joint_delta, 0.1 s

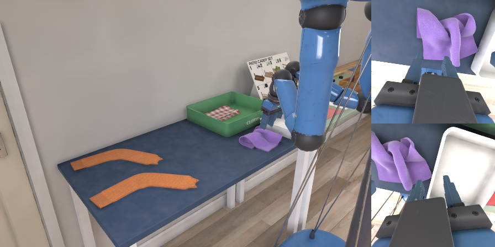R joints -22 -9 126 -1 -106 -4, 380 -99 936, 18 6 -98, 42 -91 2, 42. L joints -39 -10 127 -9 -107 34, 343 51 938, 22 2 -97, -2 -100 -3, 42. Torso joints 746. Base. Camera -346 1041 1477, 72 -56 -41, -63 -78 -4

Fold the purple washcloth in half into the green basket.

R493491503506498535500 L490486509506500553500 B500500500
